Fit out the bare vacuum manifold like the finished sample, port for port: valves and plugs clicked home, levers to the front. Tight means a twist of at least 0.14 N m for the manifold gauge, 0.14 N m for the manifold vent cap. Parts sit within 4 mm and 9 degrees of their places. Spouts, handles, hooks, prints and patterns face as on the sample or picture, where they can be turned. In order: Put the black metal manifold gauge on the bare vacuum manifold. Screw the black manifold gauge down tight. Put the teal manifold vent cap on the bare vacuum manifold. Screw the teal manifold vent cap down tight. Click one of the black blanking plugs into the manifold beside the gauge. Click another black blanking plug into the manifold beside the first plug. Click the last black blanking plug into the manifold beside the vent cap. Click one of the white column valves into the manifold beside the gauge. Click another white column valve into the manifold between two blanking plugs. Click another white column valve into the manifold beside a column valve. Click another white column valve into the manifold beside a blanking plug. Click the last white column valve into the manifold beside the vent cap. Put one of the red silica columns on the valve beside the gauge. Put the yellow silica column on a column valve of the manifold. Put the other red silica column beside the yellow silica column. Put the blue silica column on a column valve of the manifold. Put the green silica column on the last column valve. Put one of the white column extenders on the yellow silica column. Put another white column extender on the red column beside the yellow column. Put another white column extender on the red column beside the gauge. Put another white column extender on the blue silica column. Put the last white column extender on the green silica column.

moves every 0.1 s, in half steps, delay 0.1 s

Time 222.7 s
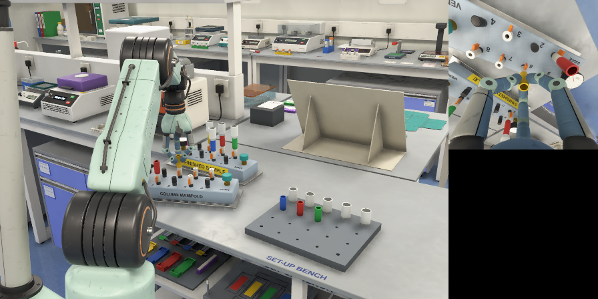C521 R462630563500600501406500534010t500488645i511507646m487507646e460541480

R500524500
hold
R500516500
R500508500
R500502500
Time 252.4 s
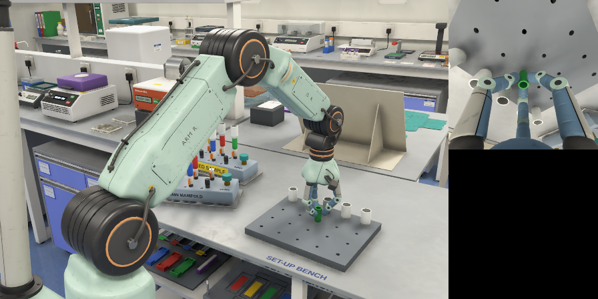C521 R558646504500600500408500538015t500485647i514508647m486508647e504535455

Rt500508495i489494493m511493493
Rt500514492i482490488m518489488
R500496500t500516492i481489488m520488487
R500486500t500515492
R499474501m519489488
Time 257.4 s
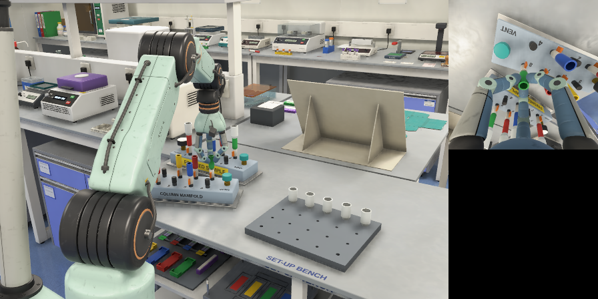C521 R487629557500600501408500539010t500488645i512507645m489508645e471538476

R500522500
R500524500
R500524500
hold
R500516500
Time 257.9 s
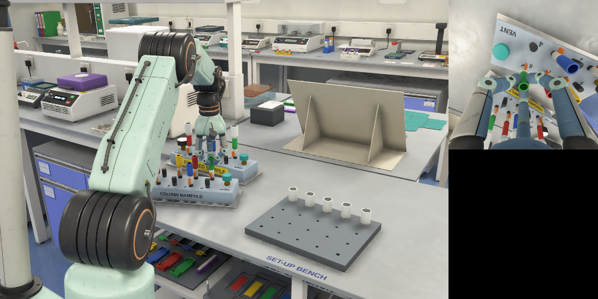C521 R487630557500600501408499539010t500488645i512507645m489508645e471538476

R500508500
R500502500
R500500500
R500500500
hold
R500500500
hold
Rt500518489i477487484m523486484
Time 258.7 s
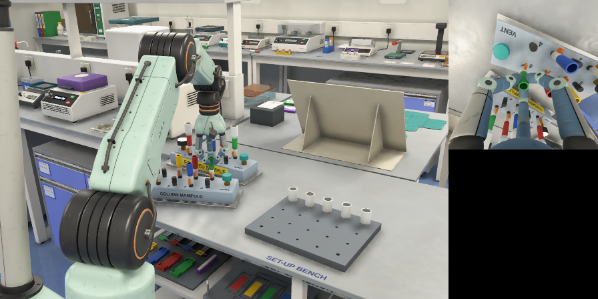C521 R487630557500600501408500539012t500486646i513507646m488508646e471538476

Rt500506497i491495496m508495496
Rt500499500i501500500m499500500
Rt500497500i502501500m498502500
Rt500496500i503502500m497502500
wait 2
Rt500498500i501501500m498501500
R500498500t500498500i502501500
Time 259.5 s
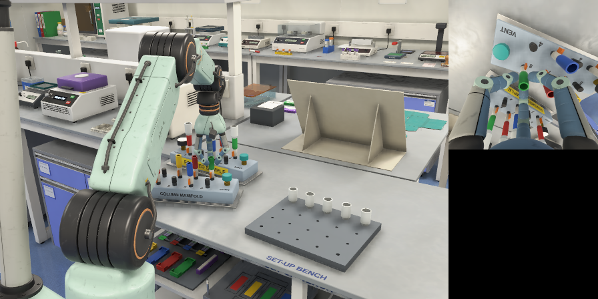C521 R487630557500600500408500539020t500482646i516509646m484510646e471538476

R500488500m498501500
R500476500t500498501i502501501
R501466499
R506462495
R524468484
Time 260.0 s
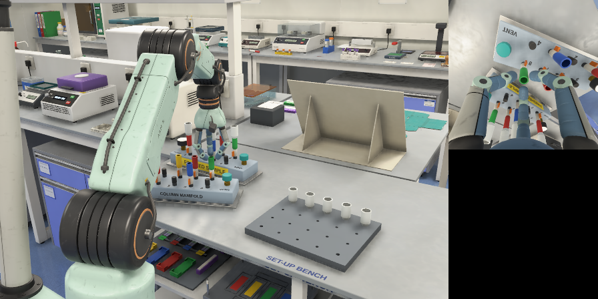C521 R488623556500600501408500539025t500479647i518510647m483511646e471536474

R544480474
R566490463
R584494453
R591500446m499500501
R592502448
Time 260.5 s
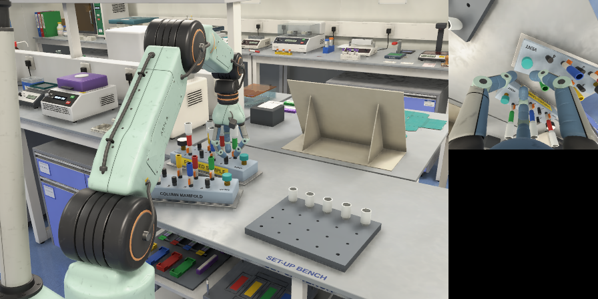C521 R506620545500600501408499539026t500479647i518510647m482511646e478530467

R592506448499500499500
R590508447
R591508446
R590508447
R592508448
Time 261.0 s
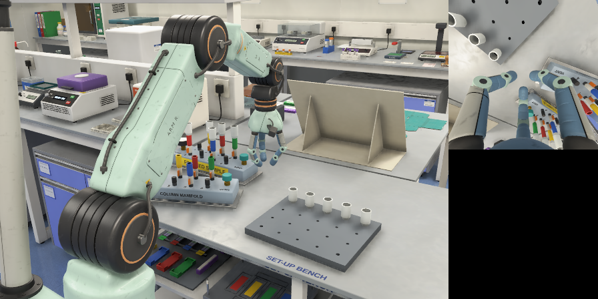C521 R531622531500600500408500539026t500479647i518510647m482511647e488529461

R591508449
R590506447
R591506446
R591508449499498499500
R588510449
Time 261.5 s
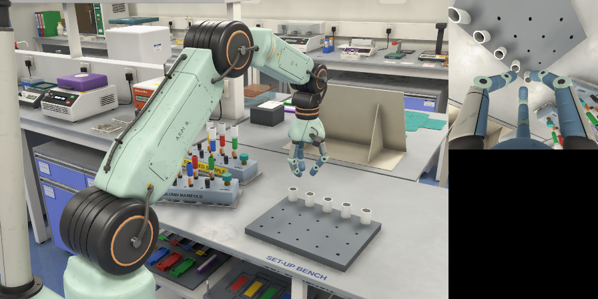C521 R556624516500600500408500538026t500479647i518510647m482511647e500533456

R590510447
R592514448501500499500
R588520449
R584526450
R570534459
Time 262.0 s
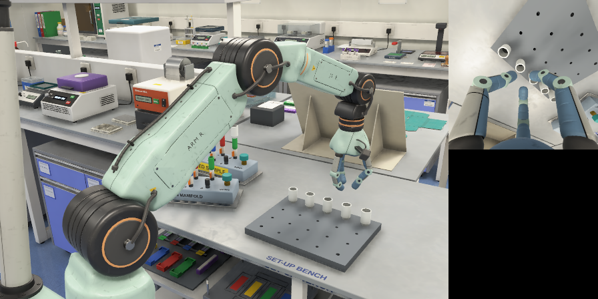C521 R580629502500600500408499538026t500479647i518510647m482511647e513542452

R554540471
R529536485
R510526494
R501514499
R500506500
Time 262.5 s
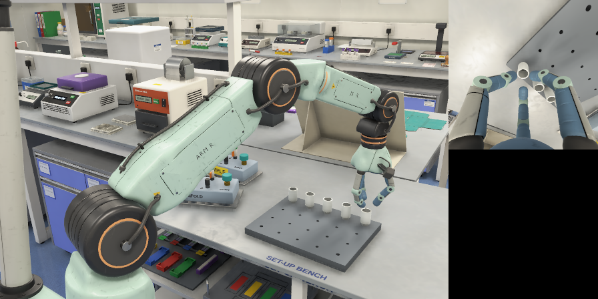C521 R588636497500600500408500538026t500479647i518510647m482511647e518548451

R500502500
R500502500
hold
hold
hold
R500510500t500497500i503502500m497501500
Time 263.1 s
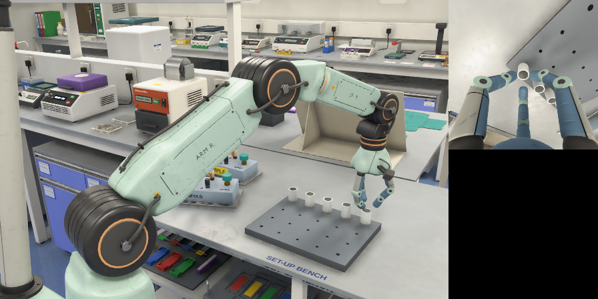C521 R588637497500600500408500538026t500479647i518510647m481511647e518548451

R500522500
R500532500t500497500
R500534500
R500536500
R500534500
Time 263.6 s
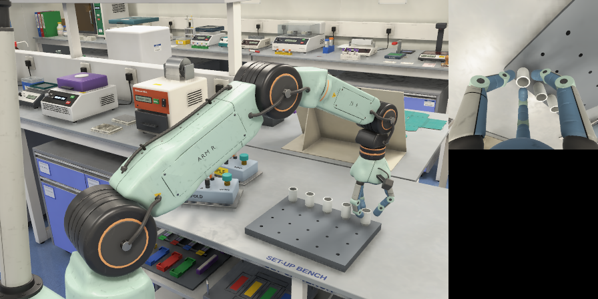C521 R588645497500600500408500538033t500475647i521512647m479512647e520551452

R500524500
R500514500
R500508500
hold
hold
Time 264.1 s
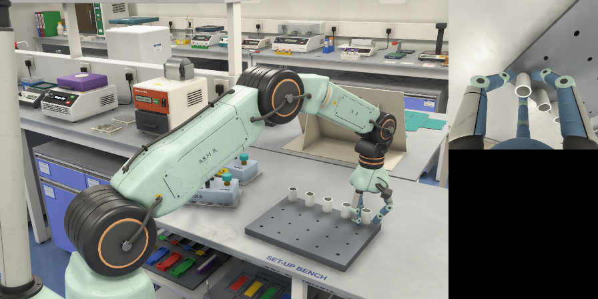C521 R588649497500600500408500538033t500475647i521512647m479512647e520553453

hold
Rt500506500i495497500m505497500
hold
Rt500506500i495497500m506497500
Rt500506500i495497500m506497500
Rt500501499i498499499m502499499
Rt500508496i489494494m511493494
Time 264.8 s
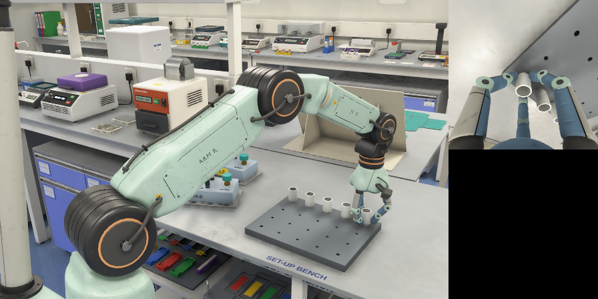C521 R588649497500600500408500538021t500482648i517510648m484510648e520553453

Rt500516491i479488487m521488486
Rt500522488i473485482m527484481
R500494500t500521489m526485482
R500486500t500520489
R500474500
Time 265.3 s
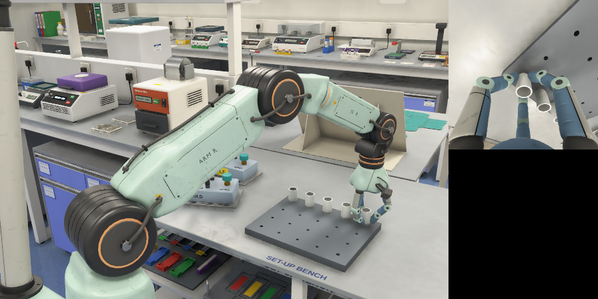C521 R588648497500600500408500538018t500484646i515509646m485508646e520552453

R500460500
R493444504
R481432509
R459432520
R436438533
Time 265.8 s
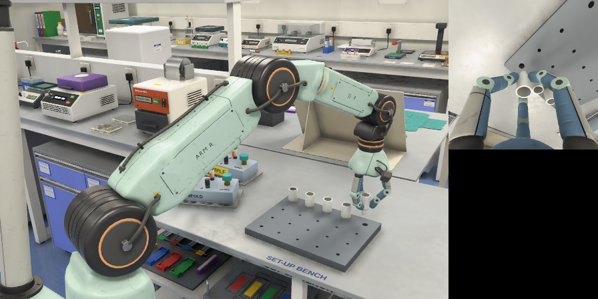C521 R585634499500600500408500538018t500484646i515509646m485508646e515544452

R418450543
R411462547
R406472548
R406480548
R405484549
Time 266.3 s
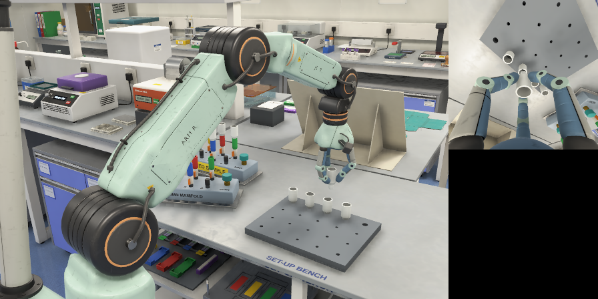C521 R562623511501600500408501538018t500484646i515509646m485508646e500531454

R403486551m527486482
R405486550
R404486548
R405486547
R403488551
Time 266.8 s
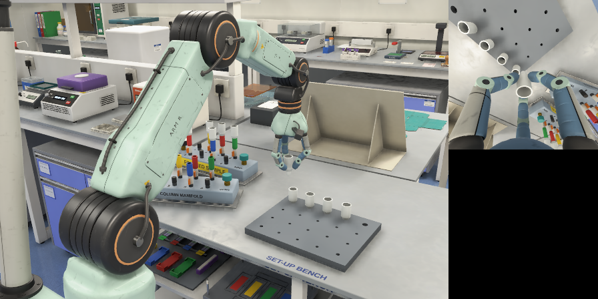C521 R536619524501600500408501538018t500484646i515509646m485509646e488526457

R403486551
R402486549
R404486548
R405488550500500503500
R403488551
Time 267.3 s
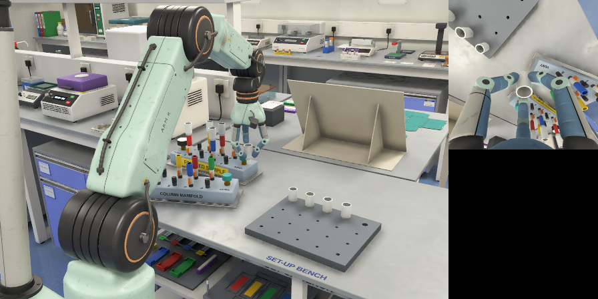C521 R509615538501600500408501538018t500484646i515509646m485509646e477525462

R403486551
R406486548
R404488548
R404490548
R405492550
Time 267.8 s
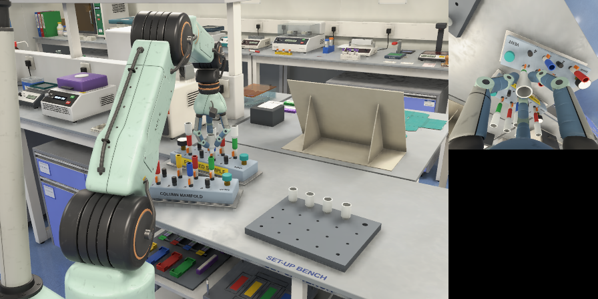C521 R483612552500600500408500538018t500484646i515509646m485509646e467529470

R408498547
R421504541
R441508530t500519490i473486482
R466514516
R485514508
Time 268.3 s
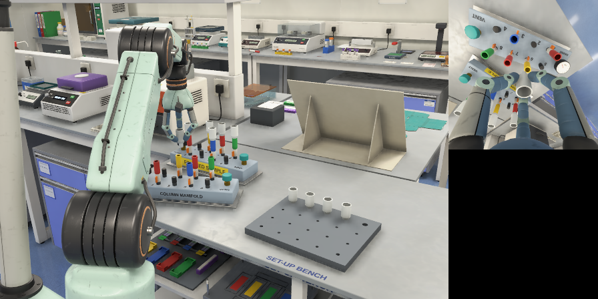C521 R463613562500600500408500538018t500484646i515509646m485509646e459536477

hold
R501502501
hold
R500502500
hold
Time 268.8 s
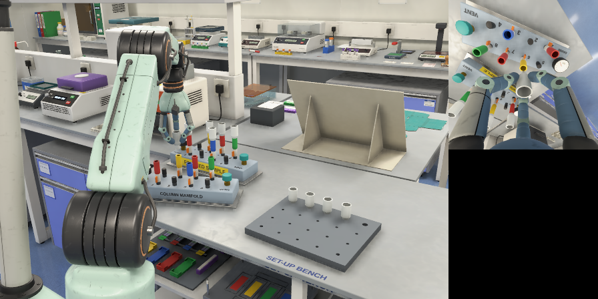C521 R462614563500600500408500538018t500484646i515509646m485509646e459537477

hold
hold
R500508497
R502518496
R500522497
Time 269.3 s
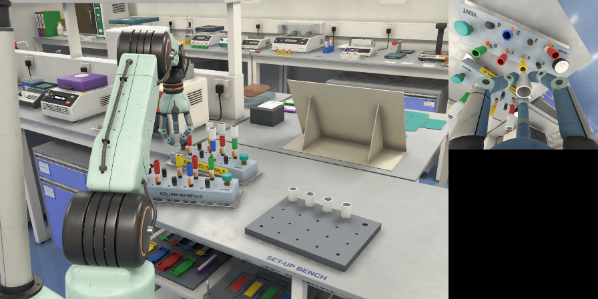C521 R462616563500600500408500538018t500484646i515509646m485509646e459537477

R500520500
R500516500
R500512500
R500510500
R500512500
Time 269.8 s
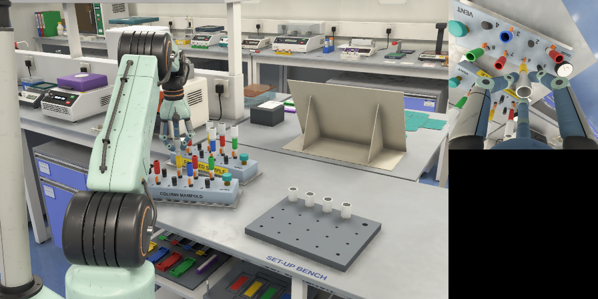C521 R462620563500600500408500538018t500484646i515509646m485509646e459538478

hold
R500508500
hold
hold
R499514499t500522487i469485477m531484478
R500520497t500523487i468484476m531483477
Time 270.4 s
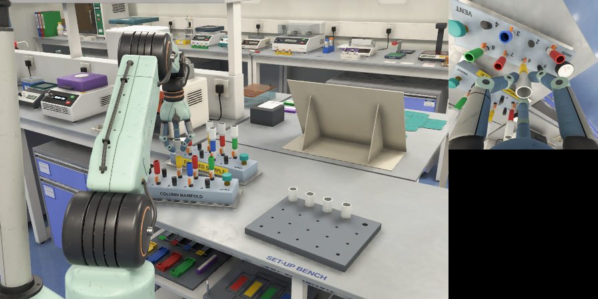C521 R462621563500600501408500538018t500484646i515509646m485509646e459538478

R501524499m532483476
R500526500
R500528500
R500526500
R501524499t500524486i470482478m531483477
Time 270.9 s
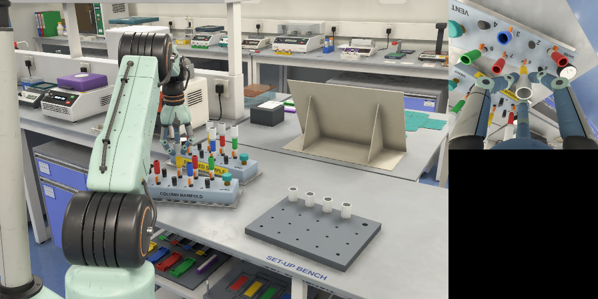C521 R462623562500600501408499538017t500484645i514509645m484508646e459538478

hold
R500516500
R500508500
R500502500
R500498500
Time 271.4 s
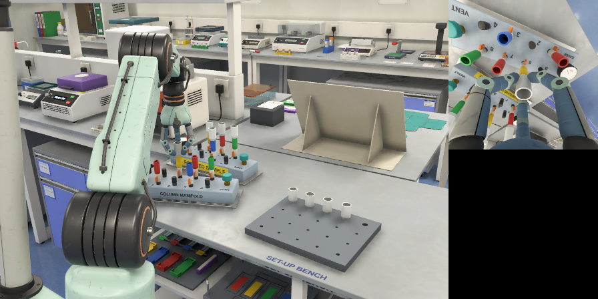C521 R462624562500600501408500538017t500484645i515509645m484507646e459538478

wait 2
Rt500518490i476486484m525487484
Rt500506497i491495496m509495496
Rt500499500i501500500m499500500
Rt500497500i503501500m498501500
R500500500t500496500i504502500m496502500
hold
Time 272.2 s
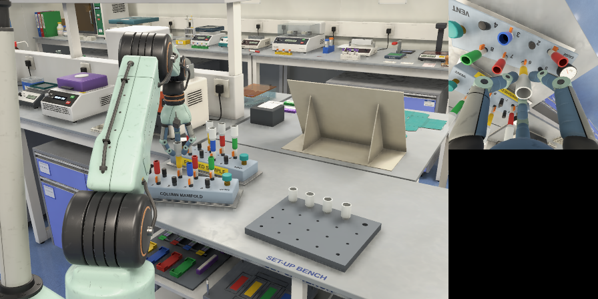C521 R462623562500600500408500538024t500481646i518510646m481509647e459538478

hold
Rt500498500i502501500m499502500
R500498500t500498501
R500488500t500497501m500502500
R500472500
R500454500
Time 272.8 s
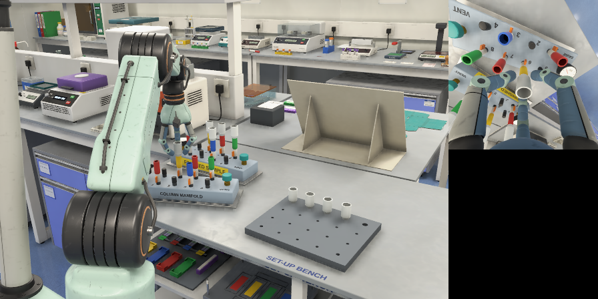C521 R462621562500600500408500538031t500476647i520512646m479511647e459537478

R501446499
R509454495
R522470489
R547484477
R570498467
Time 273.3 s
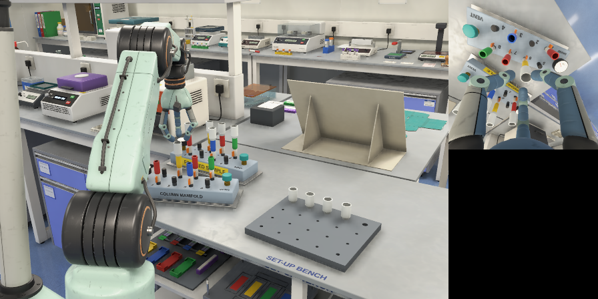C521 R465610560500600500408500538032t500476647i521512646m479512647e462533474

R586506458
R593512455
R599518452
R598520453499502499500
R598520453
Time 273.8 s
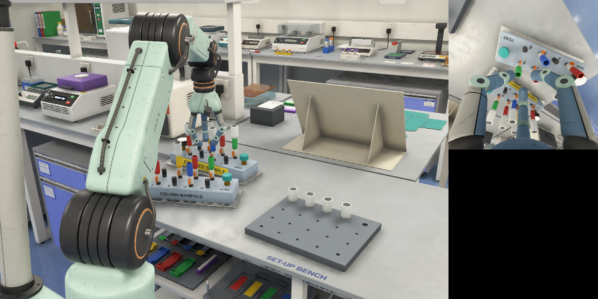C521 R490613549499600500408499538032t500476647i521512646m479512647e472527466

R598520453
R598520453
R598520453
R596522452
R596522452
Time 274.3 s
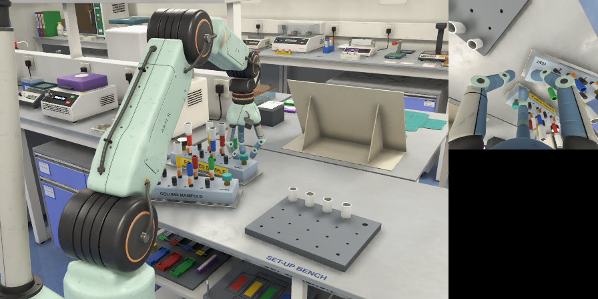C521 R516619536500600500408500539032t500476647i521512646m479512647e483527461

R599520452501502499500
R598520453
R595522453
R596520455499500499500
R598522453
